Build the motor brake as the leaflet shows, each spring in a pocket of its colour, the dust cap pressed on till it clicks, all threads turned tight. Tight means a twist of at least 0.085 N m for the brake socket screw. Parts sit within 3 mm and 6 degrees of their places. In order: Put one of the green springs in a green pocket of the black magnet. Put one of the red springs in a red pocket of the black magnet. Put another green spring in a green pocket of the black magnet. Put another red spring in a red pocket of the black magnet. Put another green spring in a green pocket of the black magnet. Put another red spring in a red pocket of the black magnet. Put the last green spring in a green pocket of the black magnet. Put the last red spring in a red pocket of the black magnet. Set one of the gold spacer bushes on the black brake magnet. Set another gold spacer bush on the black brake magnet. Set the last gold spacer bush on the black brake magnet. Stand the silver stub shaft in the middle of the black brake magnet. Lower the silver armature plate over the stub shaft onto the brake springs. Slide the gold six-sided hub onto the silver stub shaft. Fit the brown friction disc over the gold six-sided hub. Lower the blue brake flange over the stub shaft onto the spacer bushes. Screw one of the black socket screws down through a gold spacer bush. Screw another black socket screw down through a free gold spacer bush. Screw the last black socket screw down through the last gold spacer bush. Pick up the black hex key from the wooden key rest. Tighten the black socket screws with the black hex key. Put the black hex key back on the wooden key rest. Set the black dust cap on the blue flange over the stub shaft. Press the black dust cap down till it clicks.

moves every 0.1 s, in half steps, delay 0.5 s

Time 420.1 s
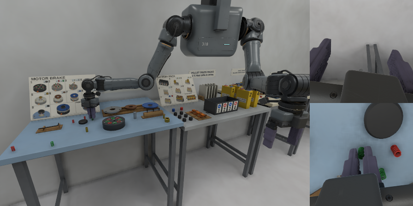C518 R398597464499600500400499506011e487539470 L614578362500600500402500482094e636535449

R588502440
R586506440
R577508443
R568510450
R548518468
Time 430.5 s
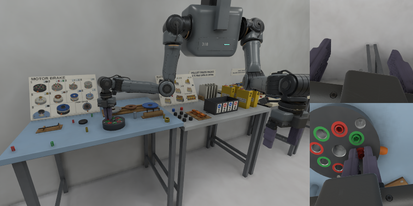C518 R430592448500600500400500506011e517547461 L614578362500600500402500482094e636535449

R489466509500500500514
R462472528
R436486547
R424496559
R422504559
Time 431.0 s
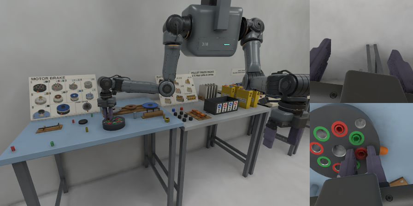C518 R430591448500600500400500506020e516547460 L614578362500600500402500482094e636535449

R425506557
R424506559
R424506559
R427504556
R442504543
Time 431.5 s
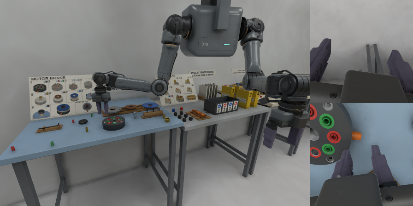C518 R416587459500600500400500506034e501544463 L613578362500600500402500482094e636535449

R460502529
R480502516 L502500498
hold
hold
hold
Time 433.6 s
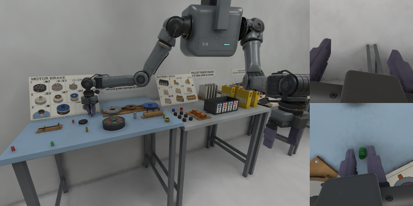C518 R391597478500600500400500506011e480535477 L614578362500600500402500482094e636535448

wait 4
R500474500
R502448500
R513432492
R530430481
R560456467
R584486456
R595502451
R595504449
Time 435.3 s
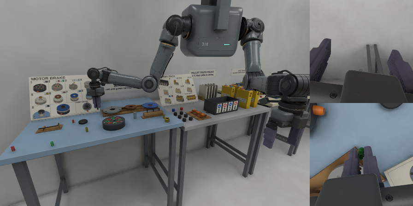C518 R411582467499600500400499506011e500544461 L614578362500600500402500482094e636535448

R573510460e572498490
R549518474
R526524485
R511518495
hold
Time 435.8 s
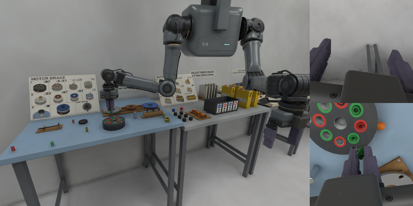C518 R437582453500600500400500506011e525546456 L614578362500600500402500482094e636535448

hold
hold
hold
R498504500
R498510500
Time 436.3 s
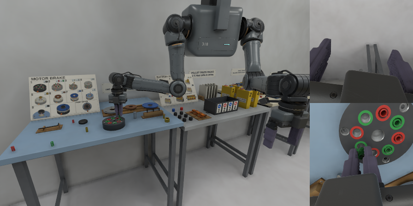C518 R447587449500600500400500506011e533546457 L614578362500600500402500482094e636535448

R500512500
R500510500
R500510500
R500512500
R500500500
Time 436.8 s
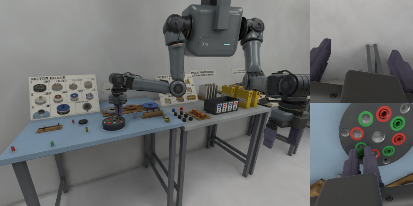C518 R446588448500600500400500506011e532546457 L614578362500600500402500482094e636535448

hold
hold
hold
hold
hold
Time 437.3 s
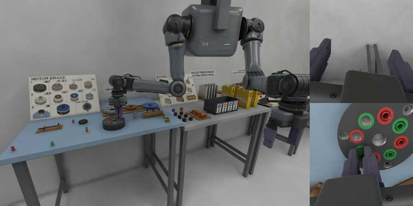C518 R447590448500600500400500506011e533547459 L614578362500600500402500482094e636535448

hold
R500498500
R500496500
hold
R502498498
R502502498
R502506500
R500510502
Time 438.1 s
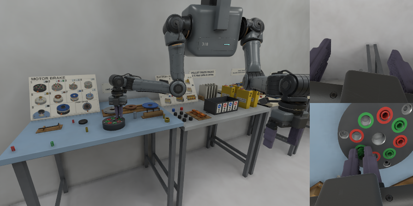C518 R446589448500600500400500506011e532547458 L614578362500600500402500482094e636535448

R500512500
R500512500
R500510500
hold
hold
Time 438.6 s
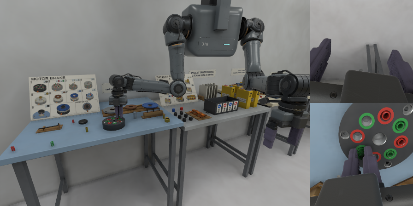C518 R447590448500600500400500506011e533547459 L614578362500600500402500482094e636535448

hold
R500500500500500500510
R500500500500500500509
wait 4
R498492500
R490474501500496500500
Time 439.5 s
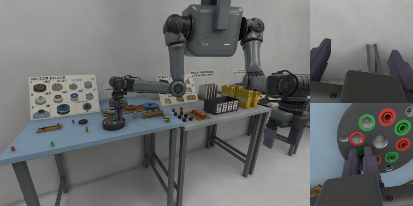C518 R447592448500600500400500506011e533547460 L614578362500600500402500482094e636535448

R469464502500484502514
R431474504501466506500
R405492507503452508500
R394500509505446509500
R396502510505444509500
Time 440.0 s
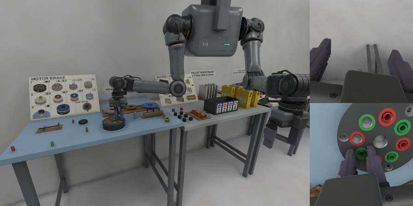C518 R446591448500600500400500505020e532547458 L614578362500600500402500482094e636535448

R396502508505446509500
R398504508507446507500
R396504510509446507500
R396504510509446509500
R396504508509446509500
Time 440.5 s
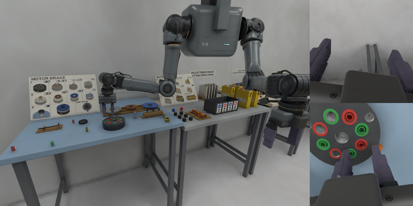C518 R424587450494600502406495466034e510546460 L614578362500600500402500482094e636535449

R396504508509446507500
R396502508509448507500
R407502507509452507500
R429502506507464505500
R455502505505476505500
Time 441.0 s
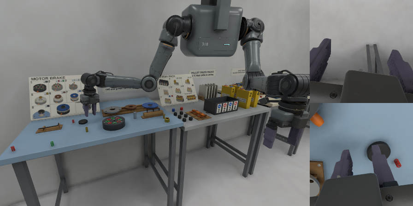C518 R395588452486599504436494423034e482536473 L614578362500600500402500482094e636535448

R480502502
hold
hold
R500500500500500500500
R500500502
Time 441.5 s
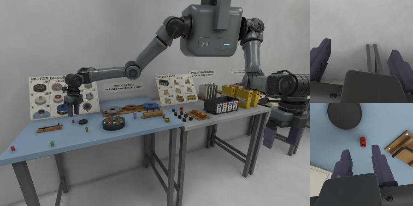C518 R371588454479598505474500403034e462519479 L613578362500600500402500482094e636535448

hold
hold
R500522498
R500542498
R500540500
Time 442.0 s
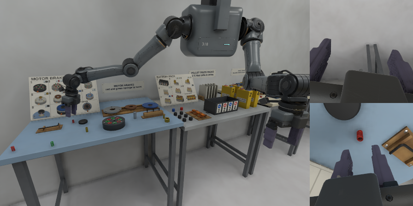C518 R370588454478597505477500403034e461518479 L614578362500600500402500482094e636535448

R500530500
hold
R500504498
hold
R500500500500500500473
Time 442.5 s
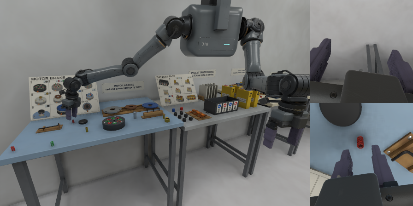C518 R370595454478597505477500403034e460517478 L614578362500600500402500482094e636535448

hold
hold
hold
hold
hold
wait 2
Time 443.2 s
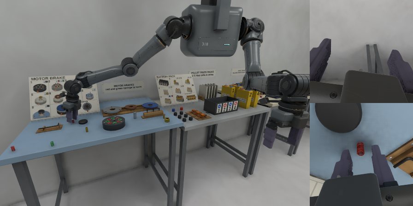C518 R370597454478597505477500403034e460517478 L614578362500600500402500482094e636535448

R500500500500500500496
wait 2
R500478500
R502452498
R512432499500502498500
R528430499498504498500e528532499
R560454501500508500500
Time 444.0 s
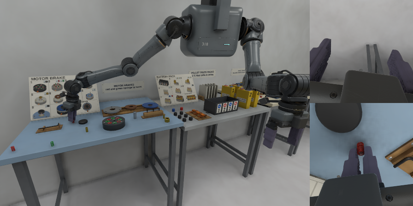C518 R370597454478597505477500403011e460517478 L614578362500600500402500482094e636535448

R590484503500514498500
R602500502500514498500
R603504500500514498500
R603504498500516498500
R603504498500516498500
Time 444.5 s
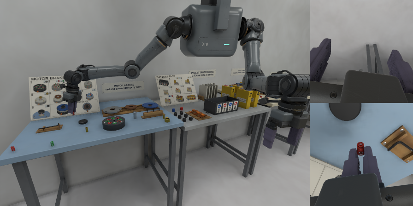C518 R377582453478597505474499403011e468525479 L613578362500600500402500482094e636535448

R603506498500514498500e603538460
R603504498500514498500e608530475
R603504498500514498500e603522478
R599504498500514498500e597516483
R591506501502514500500e586510492
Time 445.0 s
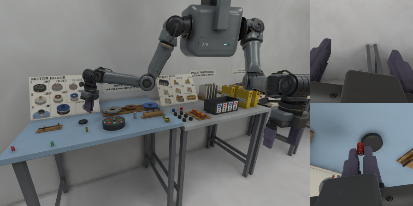C518 R405581454479597508460499408011e493542467 L614578362500600500402500482094e636535448

R578510501502512500500e572504503
R552520500e548502518
R526526499498504498500
R510516499
R502506498500500500500
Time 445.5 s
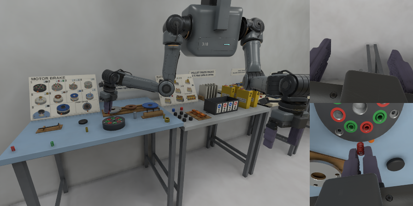C518 R432582454480597511448499414011e521547462 L614578362500600500402500482094e636535448

hold
hold
hold
R500504500
R500508502
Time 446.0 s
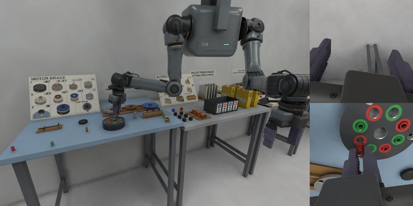C518 R440587454481598512445500416011e528548467 L614578362500600500402500482094e636535448

R500510502
R500512500
R500512500
R500510500
R500510500
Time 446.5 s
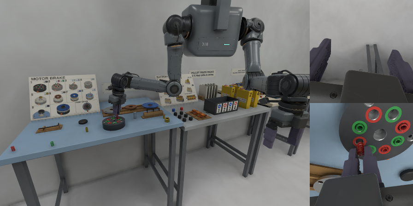C518 R440588454481597512445500416011e528548468 L614578362500600500402500482094e636535448

R500508500
hold
hold
R500500500500500500510
R500500500500500500509
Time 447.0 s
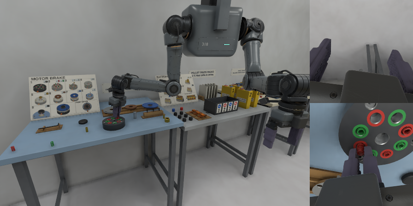C518 R440591454481597512445500416011e527548472 L614578362500600500402500482094e636535448

hold
hold
hold
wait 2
R495486495500498500500
R487468488500496500514
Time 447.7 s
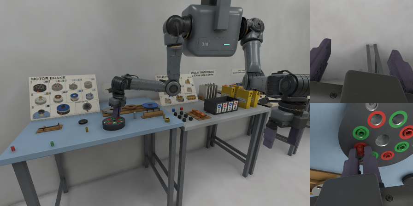C518 R440591454481597512445500416018e527548473 L614578362500600500402500482094e636535448

R468468466500490502500
R444484443500480502500
R429496433500476504500
R428500429500476504500
R430502427500476504500
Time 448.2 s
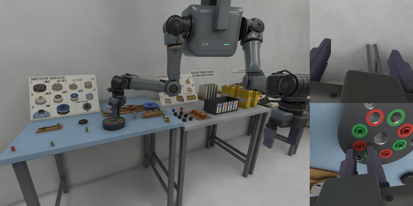C518 R439588453481597512446500416020e526548468 L614578362500600500402500482094e636535449

R428504425500474504500
R428504427499474506500
R428502427499476506500
R430504425500474504500
R428504425499474506500
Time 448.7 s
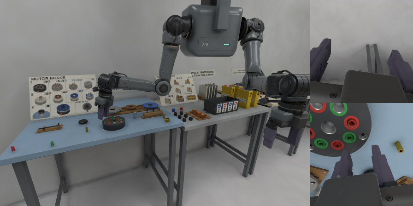C518 R421586435476597507465498406034e505546468 L614578362500600500402500482094e636535448

R428502425499476506500
R428502427499476506500
R428502425499474506500
R430504425499474506500
R441502439499480506500
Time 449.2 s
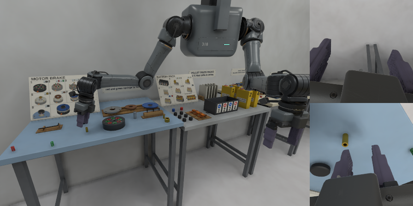C518 R401587414471596502489498401034e477533471 L614578362500600500402500482094e636535449

R457500457499486506500
R477500475500492504500
hold
R498502498
hold
